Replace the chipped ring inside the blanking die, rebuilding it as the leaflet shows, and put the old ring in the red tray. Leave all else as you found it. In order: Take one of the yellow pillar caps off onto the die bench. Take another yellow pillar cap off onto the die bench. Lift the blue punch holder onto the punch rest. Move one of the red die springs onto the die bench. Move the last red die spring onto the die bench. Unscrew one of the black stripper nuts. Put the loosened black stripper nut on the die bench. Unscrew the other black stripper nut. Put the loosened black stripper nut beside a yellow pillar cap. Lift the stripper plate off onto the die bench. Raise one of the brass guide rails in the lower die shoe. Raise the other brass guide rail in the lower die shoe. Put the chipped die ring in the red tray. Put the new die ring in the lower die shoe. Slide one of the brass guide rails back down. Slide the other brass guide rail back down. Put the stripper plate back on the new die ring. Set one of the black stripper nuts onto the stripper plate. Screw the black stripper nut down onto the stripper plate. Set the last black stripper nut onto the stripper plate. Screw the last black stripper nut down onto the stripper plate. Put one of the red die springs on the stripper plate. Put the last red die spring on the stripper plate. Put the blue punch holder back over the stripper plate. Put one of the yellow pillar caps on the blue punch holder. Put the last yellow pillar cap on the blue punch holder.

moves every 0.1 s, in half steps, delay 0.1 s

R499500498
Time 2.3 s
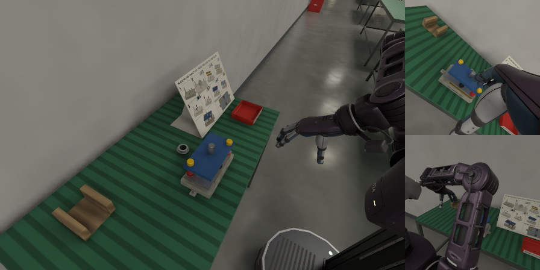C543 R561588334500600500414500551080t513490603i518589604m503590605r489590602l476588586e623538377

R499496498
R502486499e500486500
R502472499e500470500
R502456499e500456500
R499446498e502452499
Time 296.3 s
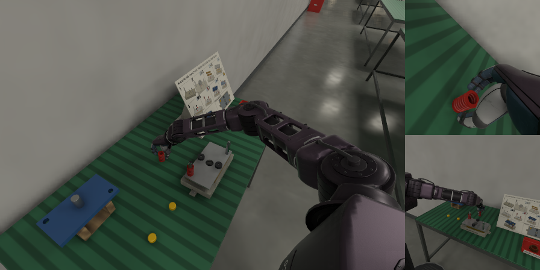C543 R460662390500600499412500547040t512513604i520566605m505566606r491534556l482533549e540589367

Rt500512500i500488500
Rt500506500i500494500
Rt500503499m500498499
Rt501509497i499497498m500496497r500500499l501500499
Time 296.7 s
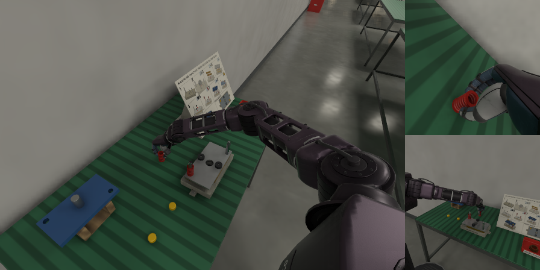C543 R460662390500600499412500547021t512521605i520556606m505555606r491534556l482533549e540589367

Rt502515496i499494498m500493497r500500497l501500498
Rt501516495m500492497
Ri499493498l500500498
Rr500500498l500500498
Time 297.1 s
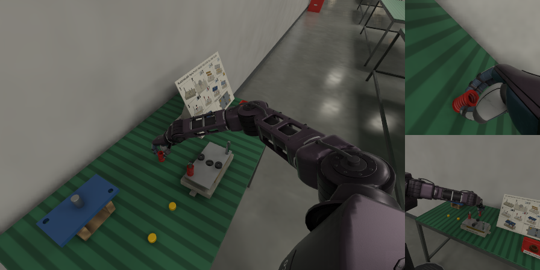C543 R460662390500600499412500547019t513523604i520556605m506555605r491534553l482533548e540589367

Rt501514496i499492498r500500498
Rt501510498i499495499m499494498r500500498l501501498
Rr500500498
Rr500500498l500500498
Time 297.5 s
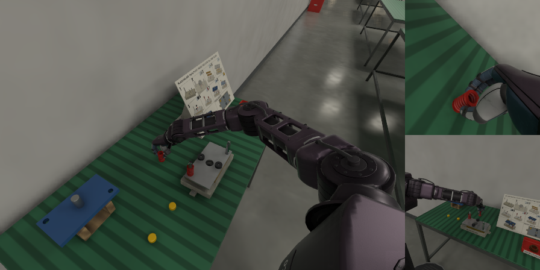C543 R460662390500600499412500547020t513523604i520556605m505555605r492534551l482534545e540589367

Rr500501498l500500498
hold
hold
R501496498t500511497r500501499l500501500
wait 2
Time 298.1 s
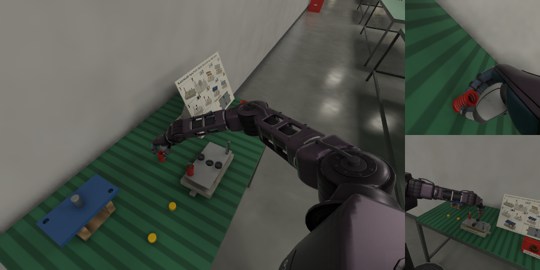C543 R460662390500600499412500547020t513523605i520556605m505555605r492535548l482534543e540589367

hold
R515474497t500510497r500501499
R533450498e545464521
R564434501
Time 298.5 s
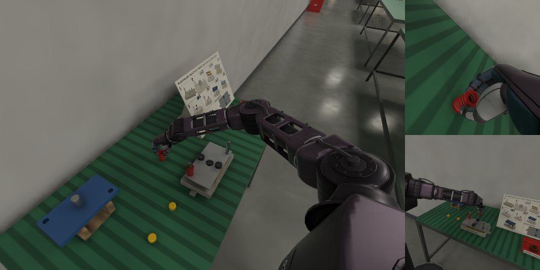C543 R462660390500600500412500547020t513523604i520556605m505555605r492536548l482535543e541588367

R590432501t500512497i499494498m500494498
R605432501t500513496i499493498m500493497
R607434499t500515496m500492497
R607436499
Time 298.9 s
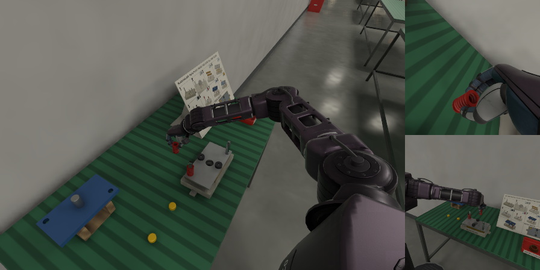C543 R479647391500600500412500547019t512523604i520555605m505555605r492536547l482535543e559579372

R607436499i499493498
R608438500
R608440500
R611442500
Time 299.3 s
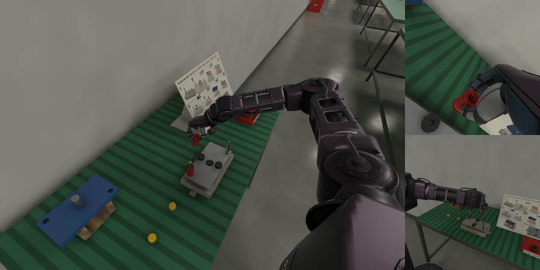C543 R500635392500600500412500547019t511523604i520555605m505554605r492536547l482535543e580570371

R611446500
R611452500e596468449
R605466501e584478447
R580498500
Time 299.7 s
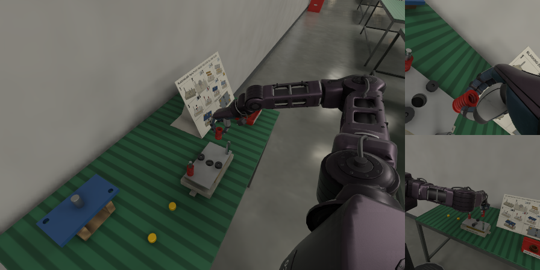C543 R521625392500600500412500547019t511523604i520555605m505554605r492536547l482535543e601563362

R551526500
R523530500
R507514501
hold
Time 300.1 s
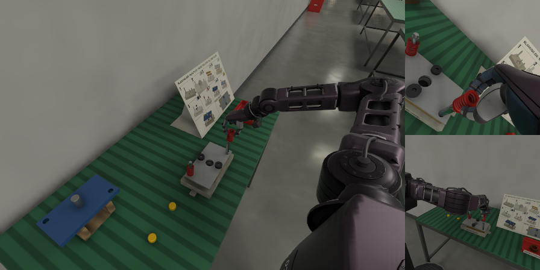C543 R531628392500600500412500547019t511523604i520555605m505554605r492536547l482535543e608561357

Rt502510498i500495499m500495499l500500499
hold
Rm500495498
hold
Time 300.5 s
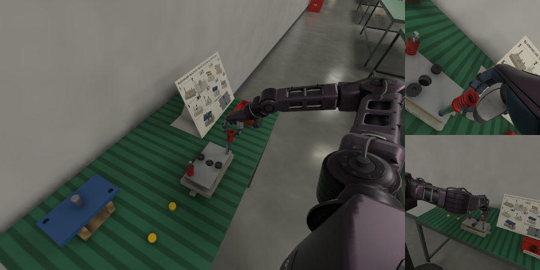C543 R531628392500600500412500547019t512523605i520555605m505554606r492536547l482535542e609561357

R496500499
R496502499
hold
R497500497
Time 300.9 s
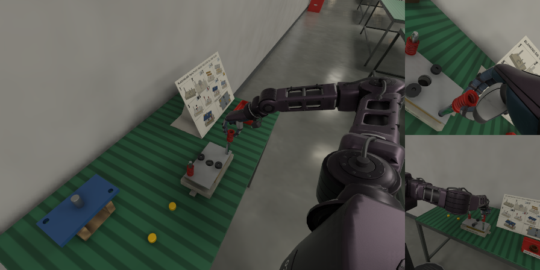C543 R531629393500600499412500547019t513523605i520555605m505554605r492536547l482535542e608561357

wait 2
R498506496
R501512496
R501520496
R500522497
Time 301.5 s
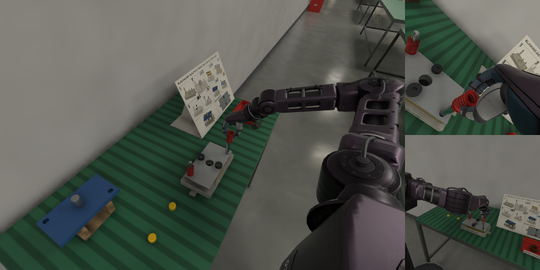C543 R531630392500600499412500547019t513523605i520555605m505554605r492536547l482535542e608561357

R497520497
R497514497
R498508499
hold
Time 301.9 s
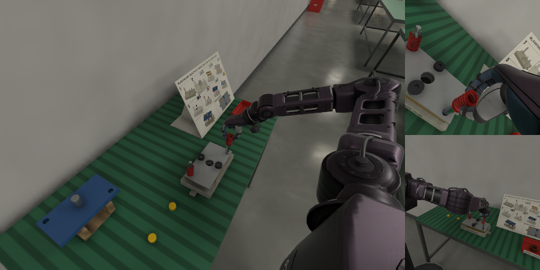C543 R530634392500600499412500547019t513523605i520555605m505554605r492536547l482535542e607561358

hold
R498522499
R497544497
R497560497
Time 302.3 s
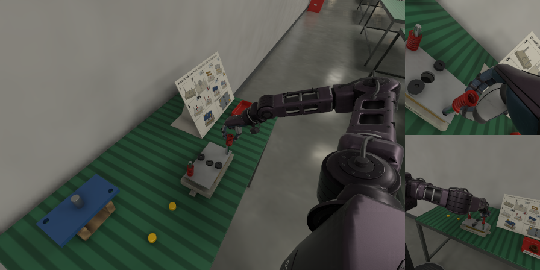C543 R531635392500600500412500547019t513523605i520555605m505554605r492536547l482535542e606562359

R497560497t500511497i499494498
R498550496t500513496i499493498m500495498
R498536496t501514496i499493498m500494498
R498518496t502515496i499493498m500493498
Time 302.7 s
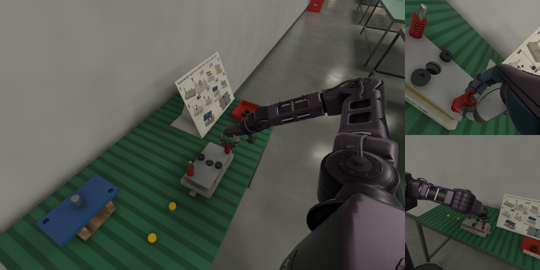C543 R530647392500600499412500547019t511523604i520555605m505554605r492536547l482535542e602564362

R498506496
hold
Rm500493497
hold
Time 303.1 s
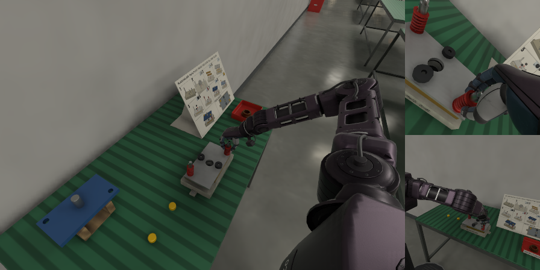C543 R531649392500600500412500547019t511523604i520555605m505554605r492536547l482535542e601565362

R498500496t501507498i499496499m500496499
Rt500501500i500500501m500500501
Rt500498500i500502500m500502500
Rt500496500i500504500m500504500
Rt501490500i500510499m500511499r500500501l500500501
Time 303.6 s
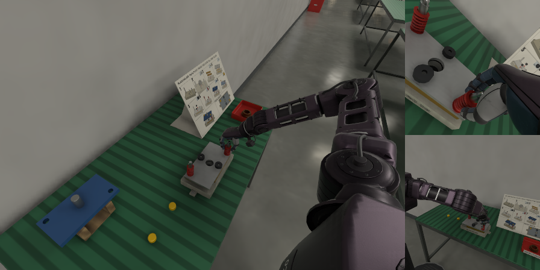C543 R530649392500600499412500547023t510521605i520556606m505556606r492536547l482535542e601565362

Ri500509500m500511499r500499504l500499502
Rt501494500m500507499r500499503l501498505
Rt501498500m500502500r500498505l500499503
Rt501500500m500499500r500500503
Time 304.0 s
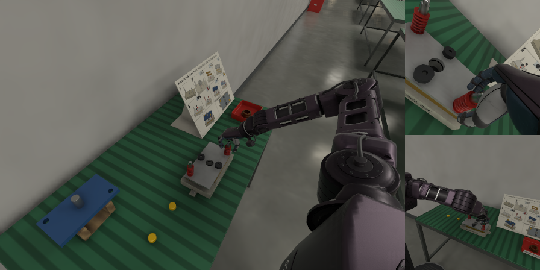C543 R530649392500600499412500547041t512512605i520566605m505567605r492535550l482533546e601565362

Rr500500503l500500501
Rr500500502
Rr500499502l500500501
Rl500500501
Rl500500501
Rl501500503
R497494497t500494500i500506500m500506500
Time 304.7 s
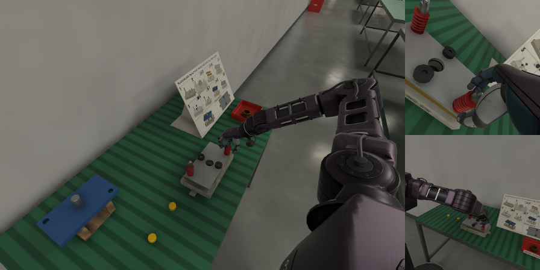C543 R530649392500600499412500547041t512512605i520566605m505566605r492534555l482533548e601565362

R494474495t500491500i500510500m500510500l500500501
R486450491497502500500
R467442481492504504500
R443446469487506507500m500501500
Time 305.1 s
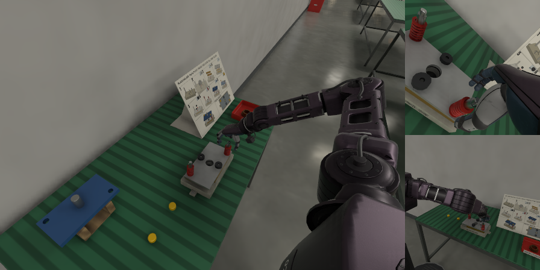C543 R529643391500600498412501548058t512504605i520575605m505575605r492534555l482533550e602564361

R420460458484508510500
R406470454480508512500
R401476450479510514500
R400476449477510515500
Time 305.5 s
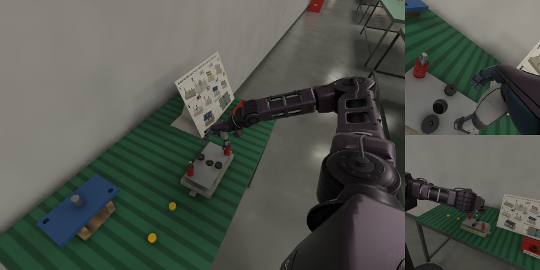C543 R513635383492599487415501552059t512503605i520576605m505576605r492534555l482533550e598565364

R401476448477510515500
R401478448477510515500
R401484448479510516500
R401492448479510516500
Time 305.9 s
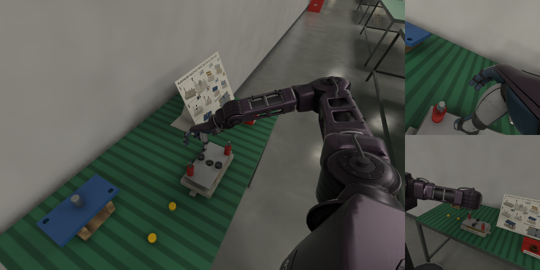C543 R494631373481594473419501558059t512503605i520576605m505576605r492534555l482533550e586568369

R399498446480512518500
R401502448480512518500e420522512
R399502446480510518500e418522508
R401502448480510518500e418528503
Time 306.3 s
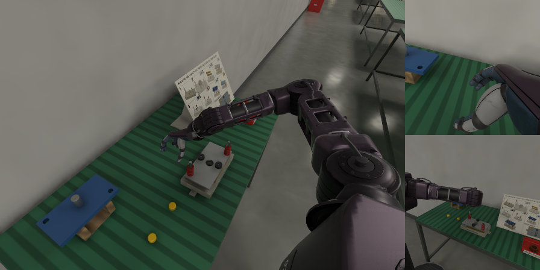C543 R474630363469587462423500564059t512503605i520576605m505576605r492534555l482533550e572572372

R400504445480512518500e420538497
R402504446482512519500e422542491
R400502445481510520500
R402502446481510520500
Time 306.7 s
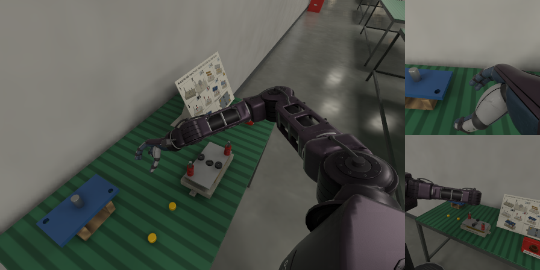C543 R454631352456577454428500569059t512503605i520576605m505576605r492534555l482533550e555579372

R402504446482512519500
R402504446484512520500
R402504446484512520500
R402504446482512522500
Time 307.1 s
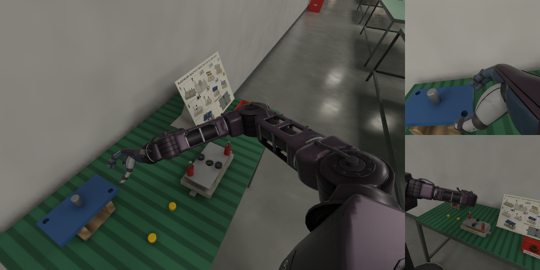C543 R434631341444564448432500574059t512503605i520576605m505576605r492534555l482533550e540590366

R401504448482512522500e425560437
R405506449485512521500e426556429
R417504453488510518500
R437504464490508515500
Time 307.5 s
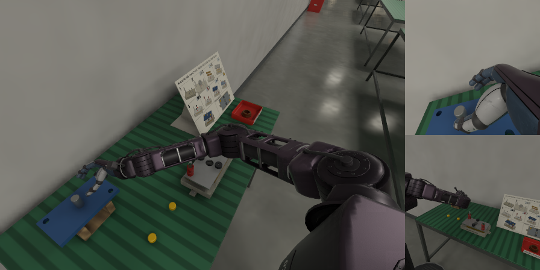C543 R414632331432549446438500578059t512503605i520576605m505576605r492534555l482533550e525601354

R464502478495506509500
hold
R498498499
hold
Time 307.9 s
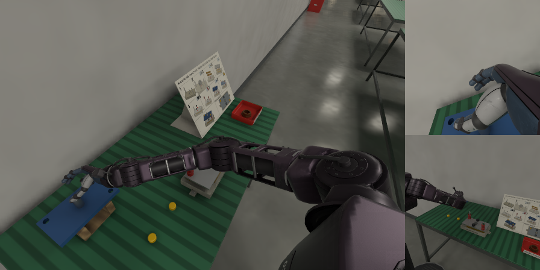C543 R407632327428544446440500580059t512503605i520576605m505576605r492534555l482533550e518606346

hold
R501498498500500500500t500499500i499501500m500499500
Rt501496500i498504500m499490499
Rt500492500i495509500m499471485
Rt500489499i494511499m499466469
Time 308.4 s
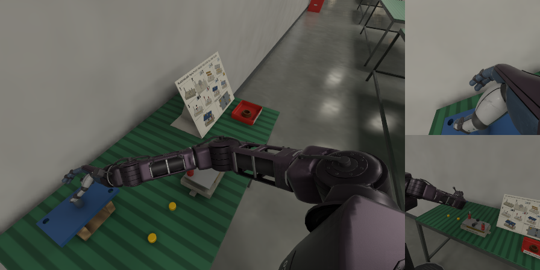C543 R407632328428544446440500580060t512502605i519577605m505573605r492534555l482533550e518606346

Rt500490499i495508498m500474465
Ri498503499m500491475
Ri498502499m501497488
Ri499501500m501499494
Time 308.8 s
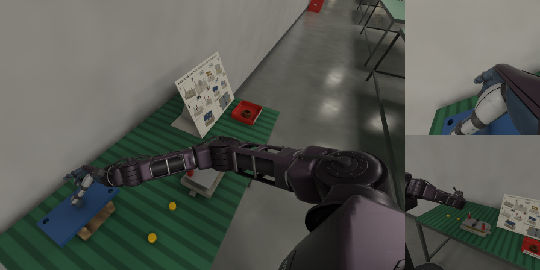C543 R407632328428544446440500580059t513490603i513588604m504537568r492534555l482533550e518606346

hold
Re502510494
Re507526482
Re508540471
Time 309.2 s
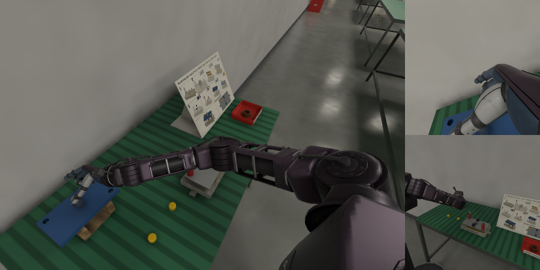C543 R407632328428544446440500580060t513489603i513589604m505536562r492534555l482533550e518607346

R501500496e507546462
Re507548457
Re505544453
Re502542447
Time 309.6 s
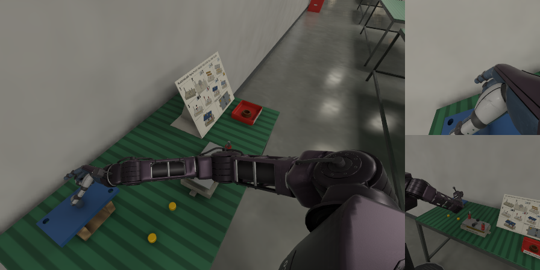C543 R407632328428544446440500580060t513489603i513589604m505536562r492534555l482533550e520615339

Re498540442
R500500497e495536437
Re490532433
Re487526427
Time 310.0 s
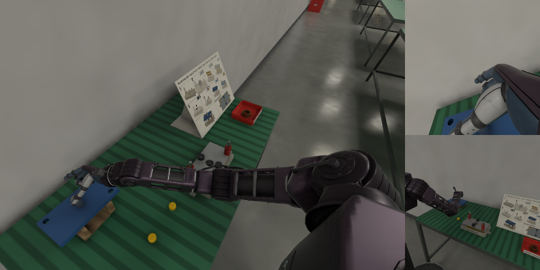C543 R407632328428544446440500580060t513489603i513589604m505536562r492534555l482533550e520622328

Re488518436
hold
R501500498
hold
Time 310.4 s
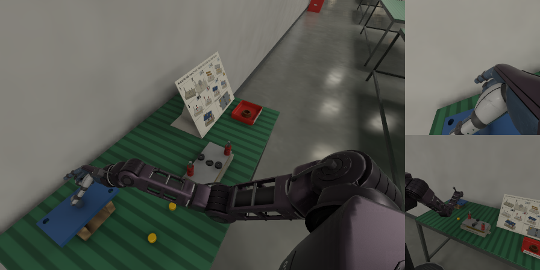C543 R407632328428544446440500580060t513489603i513589604m505536562r492534555l482533550e517626317

hold
hold
hold
R501522493500502500500t500515501i500485501e506504502
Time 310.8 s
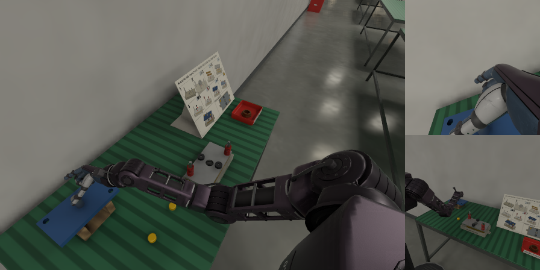C543 R407632328428544446440500580060t513489603i513589604m505536562r492534555l482533550e517626317

R502548488500504500500t500517501i500484501e510506500
R502560491i500486500e508506496
R501556493t500505500
R496546492t500503500
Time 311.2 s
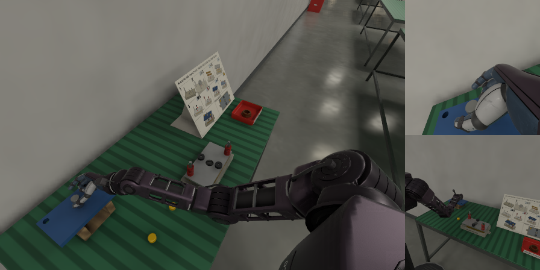C543 R407641327427544447442500581035t513506604i513572605m505536562r492534555l482533550e519627317

R492534491t501511500i501490500m500500499r500500499
R494518492t500504500i500498500m500501500r500500501
R497506495t500510499i501489499m500500499r500500499
Rt499497500i499503500m500500501r500500501
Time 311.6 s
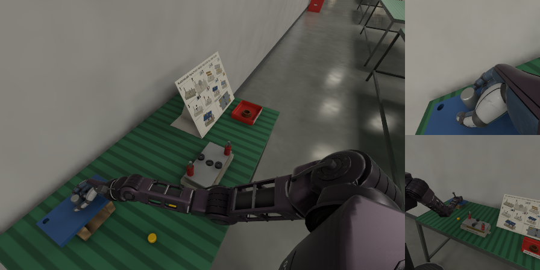C543 R406647326427544447442500581026t513512604i513566605m505537562r492534555l482533550e518626316

Rt500503500i500496500
Rt500503501i500497501
Rt500505500i500496500
Rt500505500i500496500
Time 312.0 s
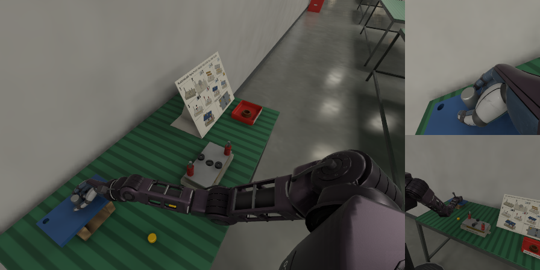C543 R406647326427544448442500581020t513516605i513561605m505536563r492534556l482533550e517626316

Rt500505500i500495500
Rt500505500
Rt500505500i500496500
Rt500505500i500495500
